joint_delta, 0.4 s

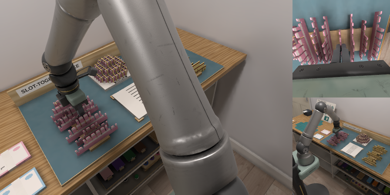R joints 11 33 20 106 -16 43 106, 540 41 82, 0 0 -100, -100 -3 0, 3. Torso joints 494. Base. Camera -3 138 600, 59 -42 -69, -64 -77 -8

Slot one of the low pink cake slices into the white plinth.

R609421503525543547368497 B500500500
